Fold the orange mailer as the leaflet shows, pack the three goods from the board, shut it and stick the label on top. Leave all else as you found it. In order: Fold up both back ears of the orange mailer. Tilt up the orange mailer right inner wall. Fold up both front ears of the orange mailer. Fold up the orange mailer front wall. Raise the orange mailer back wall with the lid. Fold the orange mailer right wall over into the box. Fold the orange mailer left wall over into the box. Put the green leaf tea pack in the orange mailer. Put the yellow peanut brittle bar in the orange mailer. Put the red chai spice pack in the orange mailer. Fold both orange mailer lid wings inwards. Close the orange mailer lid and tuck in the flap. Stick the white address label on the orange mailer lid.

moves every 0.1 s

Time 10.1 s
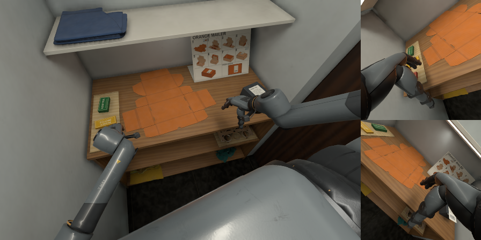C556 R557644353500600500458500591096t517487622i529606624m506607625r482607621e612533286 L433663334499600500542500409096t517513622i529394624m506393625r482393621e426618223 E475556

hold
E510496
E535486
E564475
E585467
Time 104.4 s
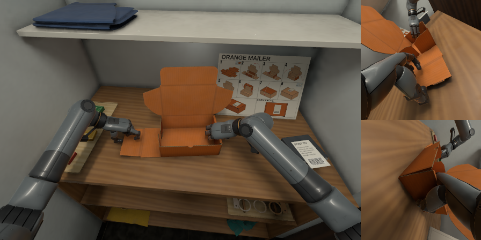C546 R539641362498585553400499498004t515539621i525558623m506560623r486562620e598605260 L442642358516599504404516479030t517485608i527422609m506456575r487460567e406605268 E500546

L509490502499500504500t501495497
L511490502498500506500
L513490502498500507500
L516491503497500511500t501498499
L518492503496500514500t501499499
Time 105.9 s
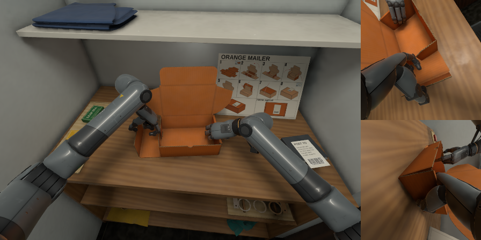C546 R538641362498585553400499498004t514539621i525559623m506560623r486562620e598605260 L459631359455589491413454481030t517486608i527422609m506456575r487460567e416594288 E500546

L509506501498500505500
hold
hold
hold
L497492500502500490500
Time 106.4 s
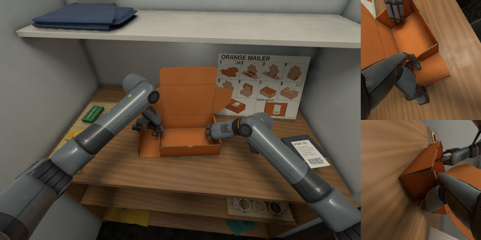C546 R538641362498585553400499498004t514539621i525558623m506560623r486562620e598605260 L461631359451586489416450481030t517486608i527422609m506456575r487460567e418594290 E500546

R499512500 L493480498504500481500
R501509500 L484474498504501479500
R502505500t504515495i499492498m500496499r500499500 L476477497503503481500
R503505500t501505498i500497499m500499499 L467482497503504483500
Rt500499500i500500499m500500499r500501500 L462487496502505486500e483504481
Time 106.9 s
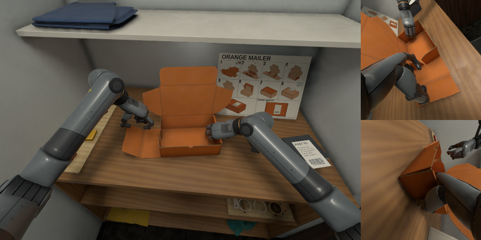C546 R539641362498585552400499497005t515539621i525559624m506561624r486562620e598604259 L453620356483598497403482483029t518485608i527422609m506456575r487460567e407597279 E500546

Rt500498500i500501500m500501500r500502500 L474493497501503492500
R502503500t500498500i500501500m500502500r500503500
R502491499t500498500i500502500m500502500r500503500
R502477498t500498500i500502500m500503500r500503500 L502500501
R500464495500501501500t501489501i501510500m500508500r499508500 L501500500500501500500
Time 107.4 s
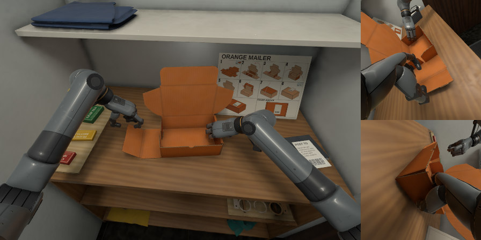C546 R539637361498586551400499497011t514536622i525562624m506563623r486565620e599603259 L446618355490599498402489485029t518485608i527422609m506456575r487460567e405597276 E500546

R498461492t502483502i501515501m500514501r499511501 L499500499
R499474495499500500500t502483502r499511501 L499500499500500500500
hold
hold
hold
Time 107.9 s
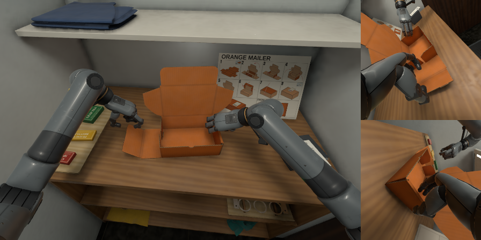C546 R539626359498586551400499498043t516517624i526577625m506577624r485578621e602600260 L446618355490599498402490486029t518485608i527422609m506456575r487460567e405597276 E500546

Rt500499500
hold
R499499499
R499499498 L500500499
hold
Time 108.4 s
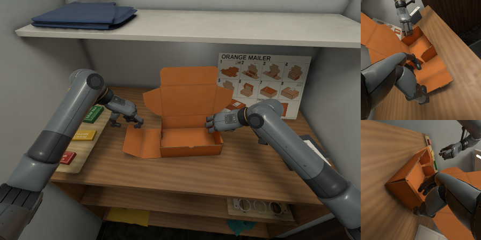C546 R539626358498586551400499498044t516517624i526577625m506577624r485578621e602600259 L446618355490599498402490486029t518485608i527422609m506456575r487460567e405597276 E500546

L499500499
R500499500
hold
Lt500501501i500500501
Lt500503505i500496507m500500506r500500501
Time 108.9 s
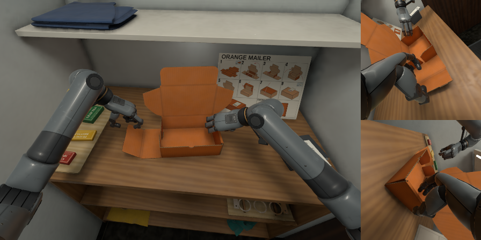C546 R539626358498586551400499498044t516517624i526577625m506577624r485578621e602600259 L446618355490599498402490486030t518485608i527422610m506456575r487460567e405597276 E500546

Lt499510512i501486513m500492526r500500517
Lt499520514i502477513m500466545r500485542
Lt500524509i502478507m500444542r497454552
Lt500517503m500449524r495440537
Lm500466505r496451514
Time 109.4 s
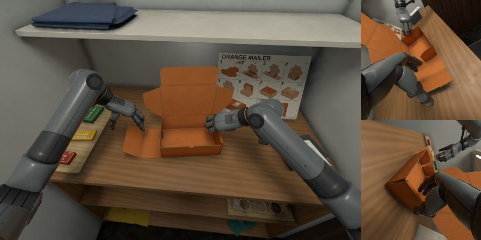C546 R539626358498586551400499498044t516517624i526577625m506577624r485578621e602600259 L446618355490599498402490486095t517511622i529395624m506403626r484413623e405597276 E500546

Lt500503499i500499500m500485499r498477501
Lr499488498
R499497499499501500500 L496502500t500492501i499507501m500504500r500500499
R496485497497503501500e498500504 L481507498502501498500t500486501i499511501m500511500r501508499
R491475495493506502500 L465513496504503496500t500490501i499511501m500512500
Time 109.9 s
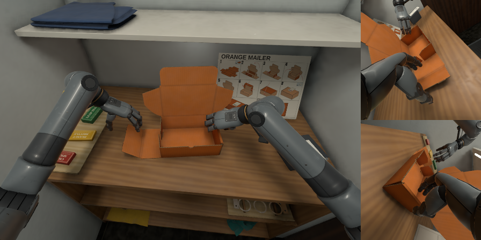C546 R537622357498588548400498501044t516517624i526577625m506577624r485578621e601600260 L441620355491600501401492487083t517502623i528403625m506402625r483403621e403598274 E500546

R484479495488510502500 L457516495504503496500t500493500i500505500m500511500r501509500
R480489498484514503500 L455517496504503496500t500496500i500505500m500505500
R476499502481517504500 L457517496504503496500t500495500i500502500m500501500r500503500
R475505504479518504500 L462515497504503496500t500487501i500506501m500502500
R476510503480517504500 L477508498503502498500t500498500i500501500m500501500
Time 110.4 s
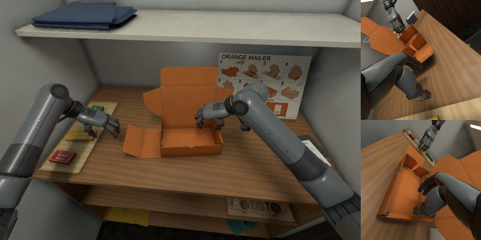C546 R526619356502599517405497530044t516517624i526577625m506577624r485578621e594600271 L420628353500600508400500492066t517492624i528410625m506409625r484410621e397598265 E500546

R479515502482516504500 Lt500502500i500502500
R484525501486512504500
R490533501491508502500
R494538500495505501500
R497539499498502501500
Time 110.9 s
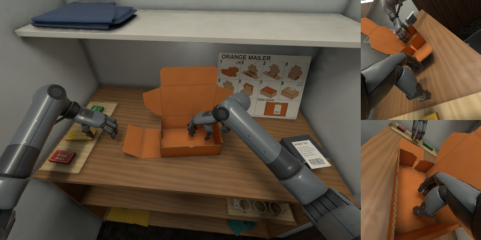C546 R520635356499600497411500546044t516517624i526577625m506577624r485578621e586603274 L419628353499600509400500493070t517496623i527410625m506410625r484410621e396598264 E500546

R499536499
R500528500
R500515500 L500500500
hold
Rm500501501
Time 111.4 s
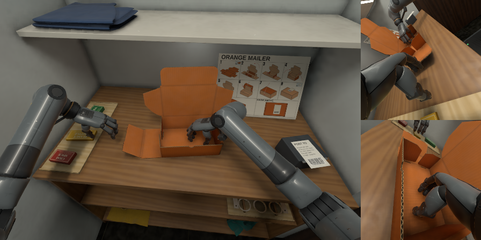C546 R519643358499600498411500546045t517515624i526577625m506576624r485578621e585606273 L419628353499600509400500493070t517496623i527410625m506410625r484410621e396598265 E500546

Rt500501500
Rm500502501
hold
Rm500503501 L501501503
Rt500502500
Rm500503502
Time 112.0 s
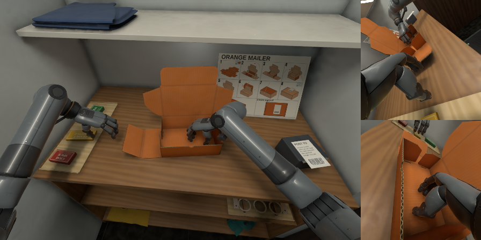C546 R519642357499600498411500546045t517515623i526577625m506576624r485578621e585606273 L419628353499600509400500493070t517496623i527410625m506410625r484410621e396598265 E500546

hold
Rm500504502
Rt500503500
L501513500
L502532497500499500500
Rm500505502 L503539497
L503531499499499500500i500499500r500499500
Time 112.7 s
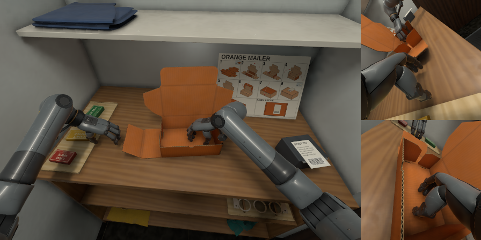C546 R519642357498600498411500546045t517515623i526577625m506577624r485578621e585606273 L420639352499600509400500492070t517496623i527410625m506410625r484410621e398601263 E500546

L508518501t500503500i500497500m500497500r500497500
L516507502500500500500t500501500i500499500m500499500r500499500
Rt501504500 L520500503t500506500i501495500m500495500r500495500
Rm500506502 L519498502t500502500i500499500m500499500r500499500
L522502502499500499500t500505500i501495500m500493500r500495500
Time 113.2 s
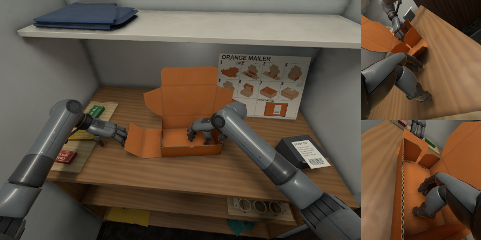C546 R520643358499600498412500547045t517515623i526577625m506576624r485578621e585606273 L426641353501599510400502491077t517501624i528406625m506408625r483406621e400603263 E500546

L523507502499500499500t500503500m500493500
R501510499t501504501m500506503 L519502504500500496500m500493500
R501510499m500506503 L514497502501500492500m500495499
L511495502501500488500
R500511500m500506502 L512494502501500484500t500499500m500497499
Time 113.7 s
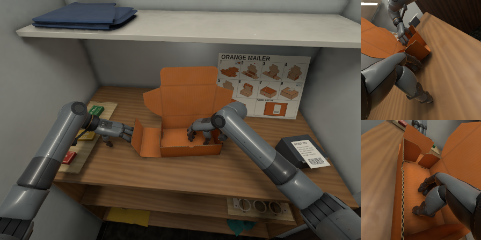C546 R519642357498600498411499546044t517517624i526577625m506577625r485578621e585606273 L436641353513599510401514491086t517504623i528403625m506400624r483403621e403606262 E500546

L513493503501500482500t500498500m500499500r500501500
L514492503502500481500t500494501i500502500m500502500r500503500
Rt501503499 L516490503502500481500t500490501i500505500m500504500
L518488503501500481500t500489501i500506501r500504500
Rt501503499 L521487503501500481500t500493500m500502500r500504500
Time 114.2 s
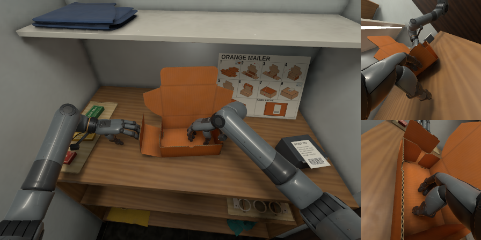C546 R519642358498600498411499546045t517516624i526577625m506577625r485578621e585606273 L445635353546588513412547492072t517495624i528408625m506405624r483406621e409610262 E500546

L524488503501501482500t500493500i500505500m500502500r500505500
Rm500507502 L526490504501501483500t500496499m500503500
Rm500508502 L529491504501500483500t500495499i500502499m500504500r500504500
L531493504501499485500t500496499i500502499m500505500r500505500
L533495504501500487500t500493500i500504500m500507500r501507500
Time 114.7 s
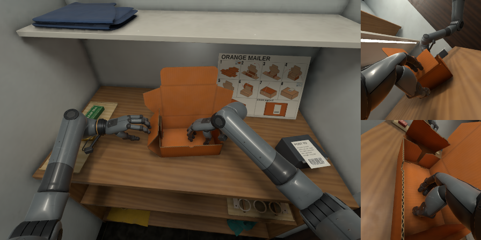C546 R519642358498600498411499546045t517516623i526577625m506577625r485578621e585606272 L460628354571569515431572494058t517487624i527416625m506409624r484412621e417614262 E500546

L533497504501500490500t500494500i500504500m500507500
L533499504t501493500i500505500m500507500r501506500
L529500504500500501500t500495499i500505500m500506500
Rm500508502 L523500503499500507500t500493499i500506500m500506500r500504500
L517501503499500511500t500496499i500505499
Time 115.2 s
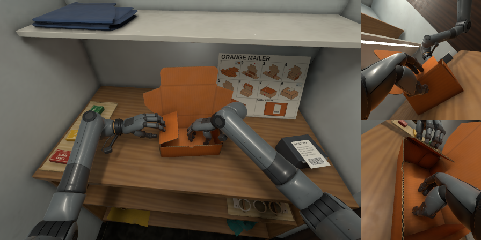C546 R519642357498600498411499546045t517516623i526577625m506577624r485578621e585606273 L476626355574565515435575495040t517478623i526423625m506419625r485421621e424616263 E500546

L510503502499500512500t500507501i500499500m500503500
Rm500508502 L506503502499500513500
L505504502498499514500t500507501i500498501m500503500r500502500
L504504503499499513500t500501500
L504504503500499513500i500501500
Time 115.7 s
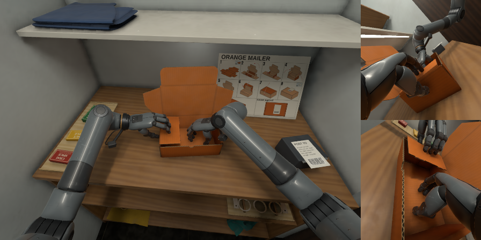C546 R519642358498600498411499546045t517516623i526577625m506578624r485578621e585606273 L479628355557581514419558493044t517484624i526423625m506423625r485423621e421615264 E500546

Rt501503501m500508502 L503504503501499513500i500501500
L503505503501499513500r500501500
L503506504502498514500t500498500i500501500r500505500
L503507504504497516500t500494500i500504500m500501500r500506500
Rt501502500 L501508504507497516500t500493499i500504499
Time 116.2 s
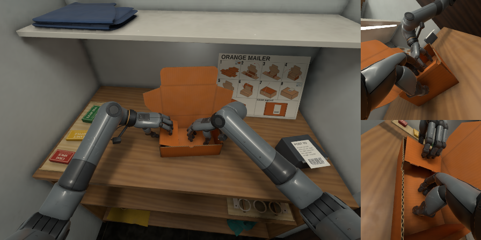C546 R519642358499600498411500546045t517517624i526577625m506578625r485578621e585606273 L480630356534592519407536492041t517481624i526424625m506424624r485427621e419613266 E500546

L499508504509497514500t500494499i500505499m500502500
L498509504510496512500t500495499i500505500m500503500r500503500
L498509504512496510500i500504500
L498511506513497506500m500502500
Rt501501499m500507502 L497514509514497501500t500497500i500504500m500502500r500502500
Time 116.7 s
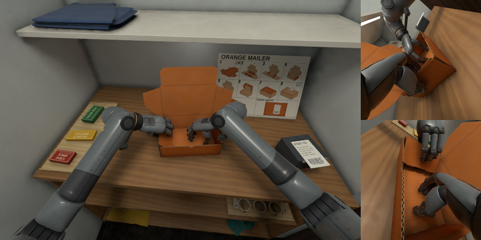C546 R519642358498600498411499546045t517517624i526577625m506579625r485578621e585606273 L479633358513591540402518491030t517474623i526427625m506427624r486432621e417614261 E500546

L496513508511498498500i500504500m500502500
Rm500506502 Lt500497500i500505500m500502500r500502500
Lt500496499i499506499m500503499r500502499
Lt500495499i499507499m500504499
R500502502500500500500 L499502502t500495499i499508499r500502499
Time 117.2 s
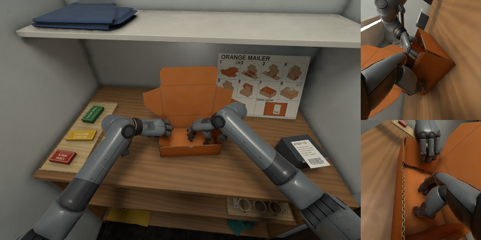C546 R519642358498600499411499546045t517516623i526577625m506578624r485578621e585606273 L478636360514586549403521492024t517470622i526429625m506430624r486433621e417616257 E500546

Lt500495499
R499502502t500500501 Lt501495499m500503500r500501500
Rm500503501 Lt501494499
Rt499499500 Lt501493499i499506499
R500503500t499499500m500502501 Li499507499m500503500
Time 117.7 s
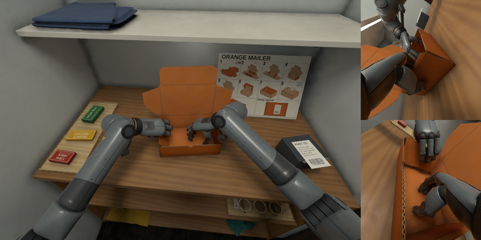C546 R519642357498600499411498546046t517517624i526577625m506581625r485578621e585606272 L478635359514586549403521492021t517470623i526431625m506432624r486434621e417616256 E500546

R500506500498500499500m500501501 L499502501
R500509499m500501500 L499503502r500501500
R500510499498500499500m500501500 Lt502493498
Rm500500501
R500510499t500499500m500499501 L499504502
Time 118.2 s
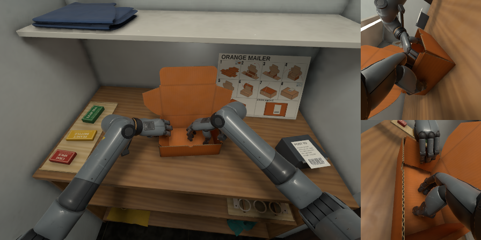C546 R519642358498600499412499547046t517516624i526577625m506580625r485578621e585606273 L478636360514586549403521492020t517469623i525432625m506432625r486434621e417616257 E500546

Rm500499501
Rm500499501 Lt501492498i499508498m500503499r500501500
R501510498 L499507501503499500500t502483495i499513496m500506498r500502499
Rm500498500 L498511500507498501500t503480493i499515495m500507497r500503499
L498511500506498501500t504479492i499515495m500508497
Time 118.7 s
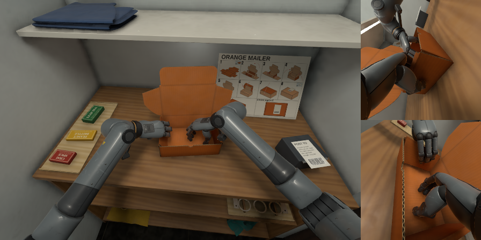C546 R519642358498600499412499547046t516515623i526577625m506579625r485578621e585606273 L478637360513582555402521492014t515465621i525434624m506434624r486434621e417617254 E500546

Lt505480493i499515496m500508497r500504499
Rt501501500 L500511502m500508497r500505499
Rm500498501 L500515502t506481493i499514496m500508497
Rt501501501m500497501 L500519502
L501522502t505480492i499514495
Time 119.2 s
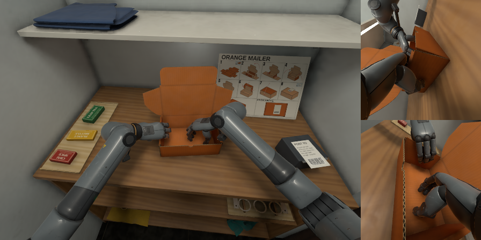C546 R519642358498600499412499547046t516516624i526577625m506578625r485578621e585606273 L477639360512581557403521492006t515461620i525440623m506437623r486435621e417617253 E500546

Rt502501501 L502523501498500500500
R502510499 L502521501
L503521501i499509497m500504499
Rt503501500 L503523502
L503523502
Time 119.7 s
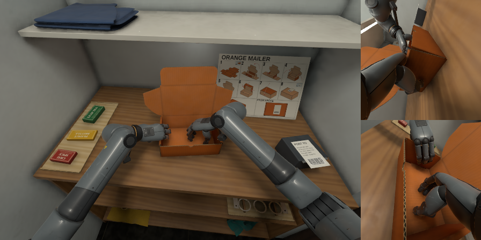C546 R519642359498600499411499546045t515517624i526577625m506578625r485578621e585606274 L477640361513581557403521491003t513460619i525442623m506438623r486435621e417618253 E500546

hold
Rt503500500
Rt503500500m500498500
Rt503500500 Lt507484494i499508497
Lt506490497i500504498m500502499r500503499
Lt505495499i500502499m500501500r500502499
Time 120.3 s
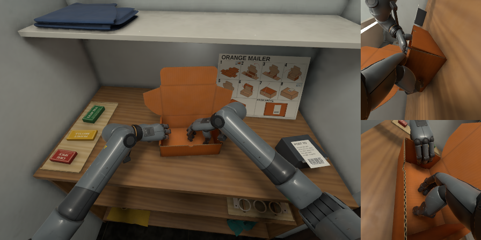C546 R519642358498600499411499546045t517516624i526577625m506578625r485578621e585606274 L477640361513581557403521491003t513460619i525442622m506438623r486435621e417618253 E500546

Lt505497500i500501500m500500501r500502500
Rt503499500 Lt505498501i500499501m500499501r500501500
R501510501 L501519502t504498501i500498501
L501519502t504498500m500499500r500501500
Lt503495499i500501500m500502500
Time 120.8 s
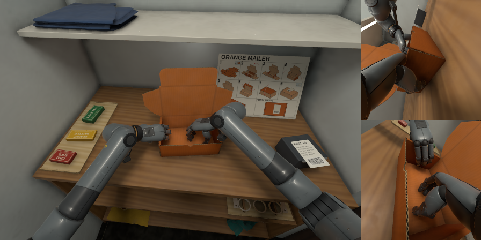C546 R519642358498600499411499546045t517516623i526577625m506578625r485578621e585606274 L477641360513583555403521491009t515465622i525440623m506437624r486436621e417617253 E500546

Rm500498500
Lt502495499
hold
L500503503499500500500t502496499
Rt501500500
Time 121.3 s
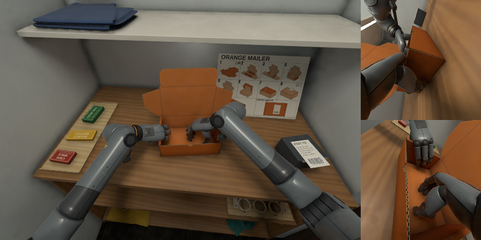C546 R519642358498600498411499546045t518516623i526577625m506577624r485578621e585606273 L477641360513584553403521490007t515465622i525442623m506439624r486436621e417617253 E500546

L501503504t502496499r500501500
Rt500501501 L501503502m500501500
hold
Rt500501501m500500501 L500501502500500500500t500496499r500502499
hold
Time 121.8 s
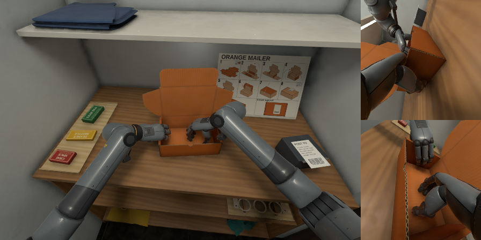C546 R519642358498600498411500546045t518515624i526577625m506577624r485578621e585606273 L477641360513584553403521490007t517464622i525442623m506439624r486436621e417617253 E500546

Li500501500
Rt499501500
Rm500501501 Lr500501500
Lt500498500
Rt499502500 Lt500499500i500499500m500501500r500501500
Rt498502500 L501502502t500501500m500499500r500499500
Lt500502500i500498500m500498500r500498500
Rm500502501 Lt500503500i500497500m500497500r500497500
Lt500503500i500496500m500496500r500497500
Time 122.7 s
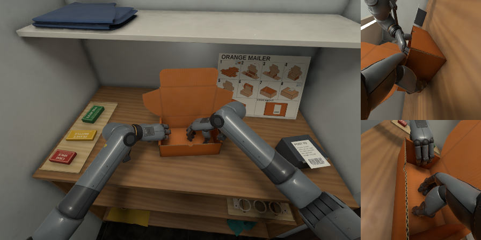C546 R519642358498600498412500547045t518516624i526577625m506577624r485578621e585606273 L477641360513583554403521490011t516467623i525440623m506437624r486434621e417617253 E500546

Lt500503500
Rt498502499 Lt500504500i500496500m500497500r500499500
Rt497502499 Lt500504501i500497501
Li500497501
R502498499 L500499500502500500500t501503501i500498501
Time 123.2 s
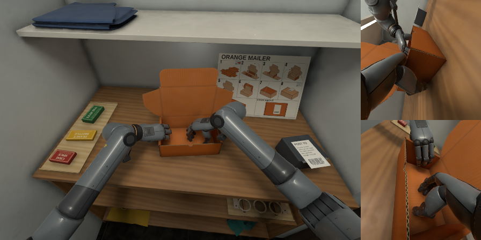C546 R519642358498600498412499547045t517516623i526577625m506577624r485578621e585606273 L477641360513583554403521490021t516472623i525434624m506433624r486432621e417617253 E500546

R502477498m500502502 L501492498503500501500
R501458497t500500501m500501501 L501480495
R503449494t502499500m500499499 L501464490501500500500
R508453492498502501500t502504500i500495500m500493499r500495500 L498457487500498500500t500505500i501494500m500495500r500495500
R515458493497506503500t501505500 L494457488498495500500t500511500i501489500m500489500r499490500
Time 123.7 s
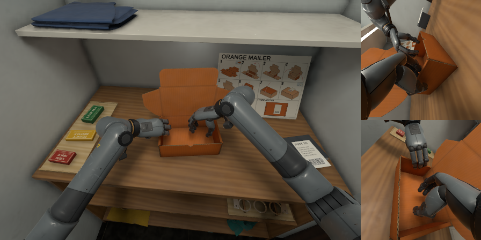C546 R521623355498600497412500548043t516517623i526577625m506577625r485577621e589602275 L477628355512582556403521490025t517474624i525433625m506432624r485431621e415616251 E500546

R526467496495509505500r500495500 L487466492497489499500t500516500i501484500m500485500r499486500e501502497
R539474500493513508500t500503500i500496500m500496500r500496500 L479476497495482499500t500518500i502483500m500484500r499484500e506504494
R549480503492517510500i500498500m500498500 L472486502493477499500t500518500i502483500m500482500r498483500e509505495
R555484505492519511500t501510498i500494499m500496499 L467493506492472499500
R558487506492520512500t500501500i500499500m500499500 L464498510491470498500
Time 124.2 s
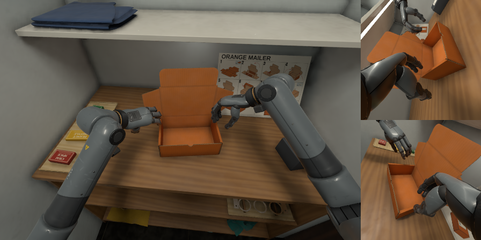C546 R541609354480597488428494569030t517524623i526570624m506570625r485571621e597600268 L464616354495587548413520455073t517498624i528408625m506408625r483408622e417618249 E500546

R559487506493521513500t501507499i500496499m500497499 L464499513491469498500
R546490505495516511500t500496501i500502501m500501500 L465501516492469497500i500499500
R522496502497507505500 L466503519493469496500
L465505522494469495500
R498500501 L465506523495469494500
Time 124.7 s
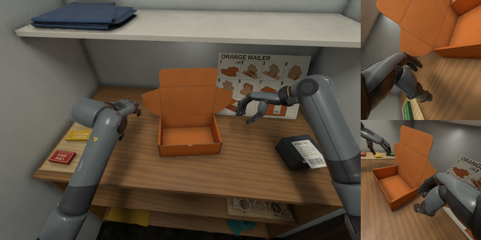C546 R559605356464592487446491584030t517524623i526570625m506570624r485571621e601600262 L445616362480594527453515413078t517500624i528406625m506406624r483406621e424619255 E500546

L466506523496469493500
L467505523497469492500
L467506522497469492500e502492521
L466506523497469492500e498489523
L464506523498469493500
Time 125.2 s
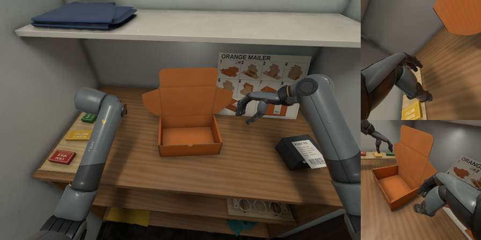C546 R559605356464592487446491584030t517523623i526570625m506570624r485571621e601600262 L427619374484598510511512401078t517500624i528406625m506406624r483406621e428615266 E500546

L465506523499470493500
L465506522500470492500
L466505521502469492500
L466506521503469493500
L466506521505470494500
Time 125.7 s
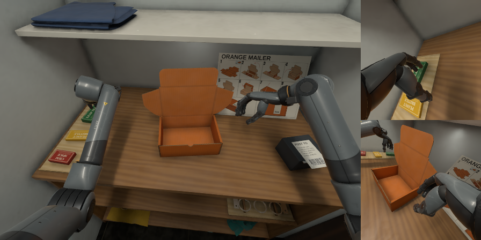C546 R559605356464592487446491584030t517523623i526570625m506570624r485571621e601600262 L408622385496600505564507424078t517500624i528406625m506406624r483406621e432608280 E500546

L466506521505470494500
L466506521505470494500
L466506521506469494500
L466506521506469493500
L474504516505476495500
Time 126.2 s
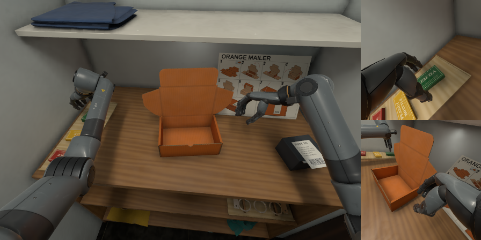C546 R559605356464592487446491584030t517523623i526570625m506570624r485571621e601600262 L390625396503599515596501471078t517500624i528406625m506406624r483406621e432592294 E500546

L486501508502488498500
hold
hold
hold
hold
hold
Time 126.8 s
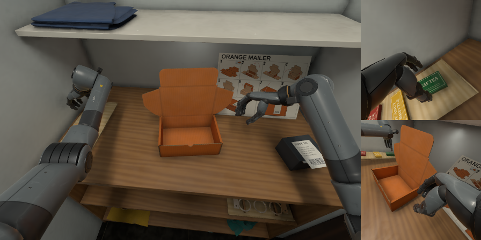C546 R559605356464592487446491584030t517523623i526570625m506570624r485571621e601600262 L386625398503599517598500482078t517500624i528406625m506406624r483406621e431587298 E500546

R501500500
hold
R501500500
hold
hold
L497518498
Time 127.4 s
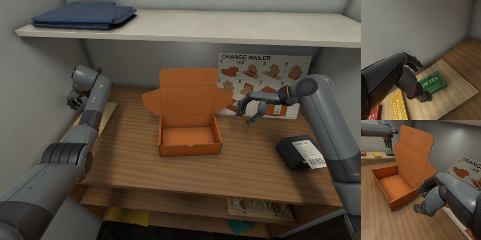C546 R559605356464592487446491584030t517523623i526570625m506570624r485571621e601600262 L386625398503599517598500482078t517500624i528406625m506406624r483406621e431587298 E500546

L495534496
L495540495
L497533497
L498520498
hold
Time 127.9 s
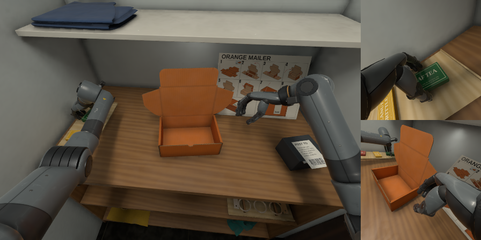C546 R559605356464592487446491584030t517523623i526570625m506570624r485571621e601600262 L384640397503599517598501481078t517500624i528406625m506406624r483406621e431589297 E500546

L500505499t500496500i499506500m500506500r500505500
Lt500490500i499511500m500512500r501511500
Lt500489500i499512500m500512500r501512500
Lt500494500i499512500m500512500r501512500
Lt500505500i500505500m500512500r501512500
